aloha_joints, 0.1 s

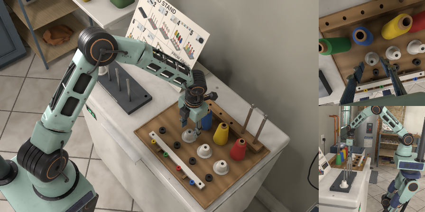R joints -11 45 -37 98 33 49 -35, 530 -135 74, 0 0 -100, -8 -100 0, 58. Torso joints 399. Base. Camera -35 -553 1209, 40 42 -82, 72 -70 -1
[-0.196, 0.777, -0.638, 1.706, 0.584, 0.856, -0.614, 0.42, 0.399, 0.000, 0.000, 0.000]

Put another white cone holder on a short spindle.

[-0.181, 0.805, -0.614, 1.712, 0.602, 0.819, -0.627, 0.36, 0.399, 0.000, 0.000, 0.000]
